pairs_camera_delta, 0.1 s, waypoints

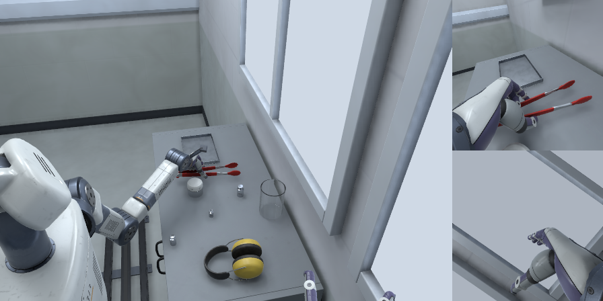R 183 210 575, 40 -67 62, 90 16 -42, 96, tips 15 -12 123, 21 106 124, 4 106 125, -13 107 122, -28 104 102. L -92 86 1591, 47 63 61, 17 62 -77, 22, tips 15 -19 124, 15 -67 125, 6 -44 66, -10 -41 59, -22 -41 54. Base. Camera 1953, 0 -81 -59

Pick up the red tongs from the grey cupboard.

R: position x=+0 y=+0 z=-1 | L: position x=+3 y=-31 z=-26 rotation rx=+10.3 ry=+4.6 rz=+11.2 grip=-15 thumb thumb_x=+0 thumb_y=-4 thumb_z=+0 index index_x=+1 index_y=+5 index_z=-1 middle middle_x=+0 middle_y=+1 middle_z=+0 ring ring_x=+0 ring_y=+0 ring_z=+1 little little_x=+1 little_y=+1 little_z=+0 | base forward=+0 left=+0 turn_left=+0.0
